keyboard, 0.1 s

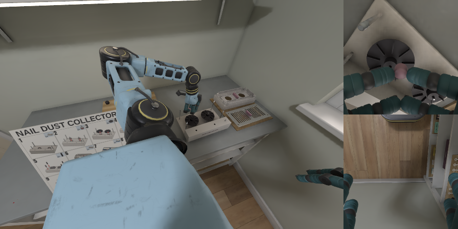R 348 303 9, 0 100 0, -30 0 95, 112, tips 19 -66 131, 19 66 131, -19 66 131, -19 -66 131. L 121 491 452, 15 99 -8, 47 0 88, 11, tips 18 13 109, 19 -14 109, -19 -7 108, -19 8 109. Base. Head 72 49. Camera 578, 0 75 66, 100 0 0

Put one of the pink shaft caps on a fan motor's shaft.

L> d2 f8 s6 x3
